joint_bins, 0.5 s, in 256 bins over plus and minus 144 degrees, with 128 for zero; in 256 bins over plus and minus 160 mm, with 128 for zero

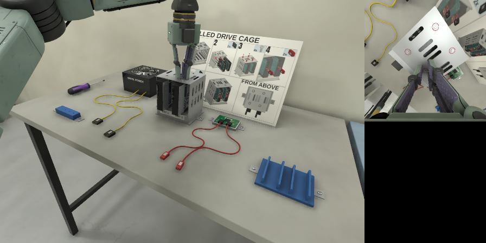R joints -32 117 88 72 65 100 -87, 794 -81 166, 0 0 -100, 69 -73 0, 12. Torso joints 571. Base. Camera 202 -330 368, 80 32 -51, 40 -92 4

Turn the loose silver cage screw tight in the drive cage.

127 129 128 130 127 127 77 26 128 128 128 128
